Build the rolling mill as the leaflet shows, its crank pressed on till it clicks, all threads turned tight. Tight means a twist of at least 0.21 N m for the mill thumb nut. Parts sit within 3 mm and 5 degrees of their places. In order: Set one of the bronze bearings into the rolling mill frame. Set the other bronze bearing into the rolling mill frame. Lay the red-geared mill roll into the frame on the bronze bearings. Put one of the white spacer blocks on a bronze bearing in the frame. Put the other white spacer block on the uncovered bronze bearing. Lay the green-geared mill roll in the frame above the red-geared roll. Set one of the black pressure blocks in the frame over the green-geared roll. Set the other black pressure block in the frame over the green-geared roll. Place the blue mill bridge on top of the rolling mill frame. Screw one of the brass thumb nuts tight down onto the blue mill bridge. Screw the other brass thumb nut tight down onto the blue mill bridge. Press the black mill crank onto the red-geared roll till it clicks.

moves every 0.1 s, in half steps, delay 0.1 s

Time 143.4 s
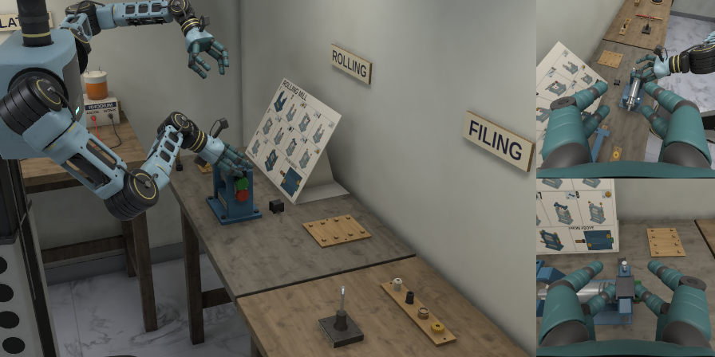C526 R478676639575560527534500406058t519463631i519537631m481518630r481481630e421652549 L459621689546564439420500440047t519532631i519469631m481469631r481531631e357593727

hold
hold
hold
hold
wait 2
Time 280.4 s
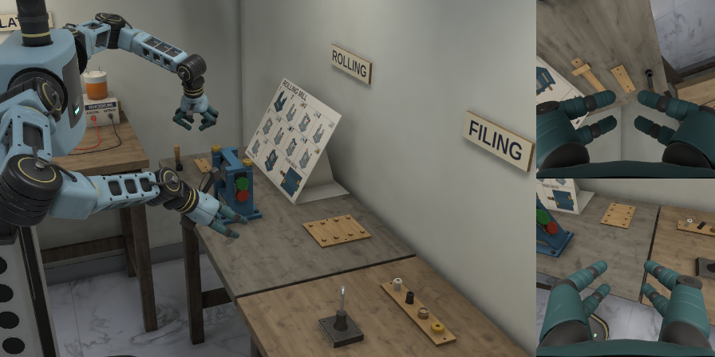C526 R475674558561564546560500420047t519469631i519532631m481531631r481469631e397612476 L438678713499596528400497506023t519520608i519481607m481481607r481519607e372602727

L419568609516472499500m500496502r500504502
L422572606517472497500
L427580600517472497500
L436586589517474497500
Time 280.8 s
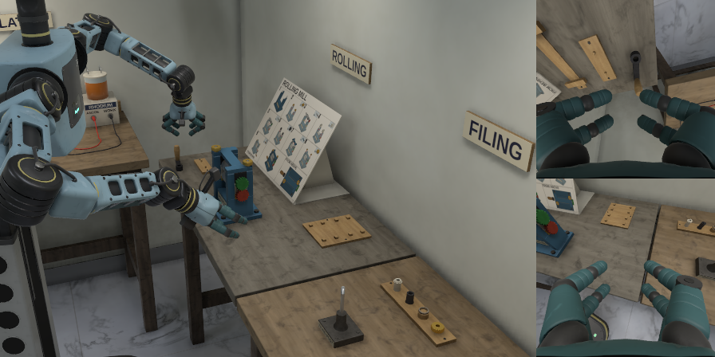C526 R475674558561564546560500420047t519469631i519532631m481531631r481469631e397612476 L426689729495593535401498490029t519523609i519477609m481477609r481523609e363603727

L447588569514478497500
L466580545510484499500
L482562524
L490538510
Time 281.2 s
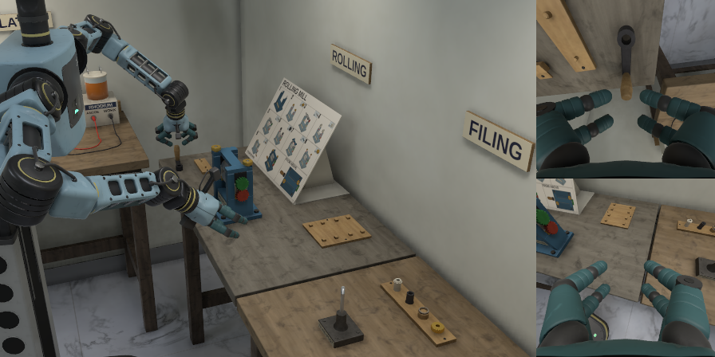C526 R475674558561564546560500420047t519469631i519532631m481531631r481469631e397612476 L420702739491591540402500480029t519523609i519477609m481477609r481523609e365605727

L496516501501498499500
hold
hold
L499500499
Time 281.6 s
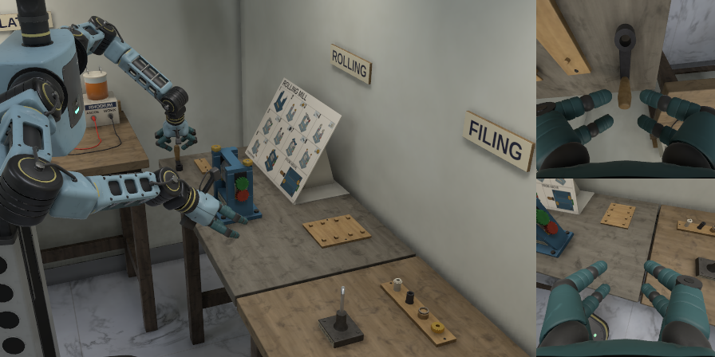C526 R475674558561564546560500420047t519469631i519532631m481531631r481469631e397612476 L419704739491591541402500479029t519523609i519477609m481477609r481523609e366605727

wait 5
L499498499
hold
hold
L500516494
L501534493501500501500
L501550493e544514496
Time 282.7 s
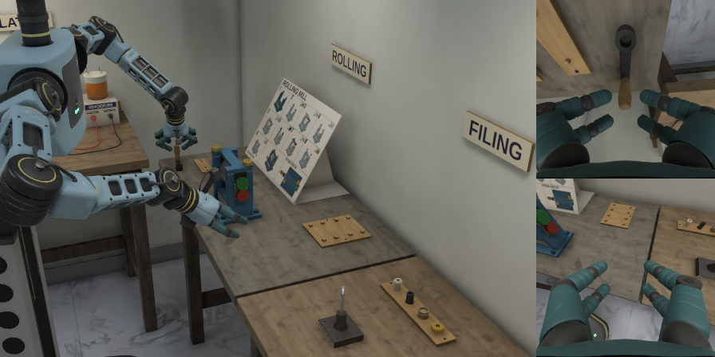C526 R475674558561564546560500420047t519469631i519532631m481531631r481469631e397612476 L420705739491591541402500479029t519523609i519477609m481477609r481523609e368606727

L501556496
L501552499
L499544499
L497530497
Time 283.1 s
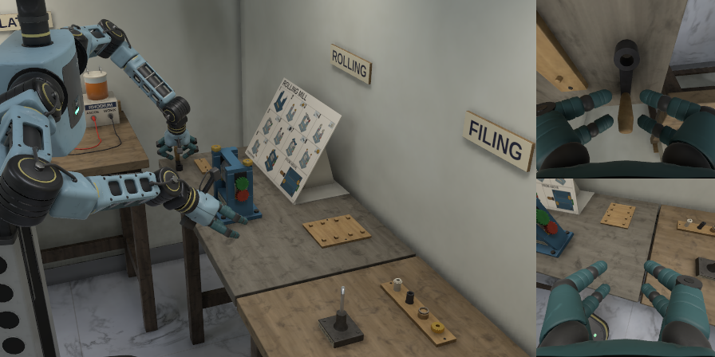C526 R475674558561564546560500420047t519469631i519532631m481531631r481469631e397612476 L420714738491591541402499479029t519523609i519477609m481477609r481523609e374609726

hold
hold
hold
hold
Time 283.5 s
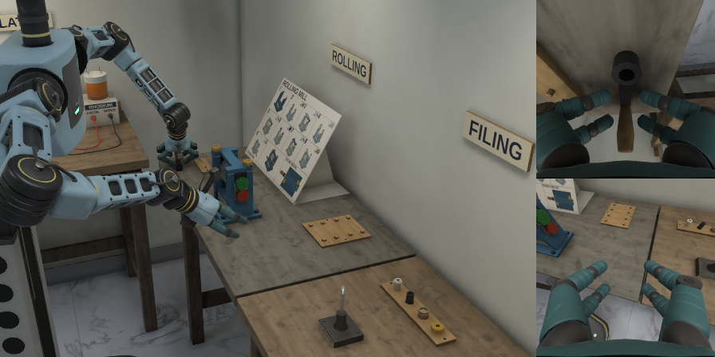C526 R475674558561564546560500420047t519469631i519532631m481531631r481469631e397612476 L420717738491591541402500479029t519523609i519477609m481477609r481523609e376609725

hold
L499502501
L499508501501502499500
L499512501
L499512501
L499498499500500500500
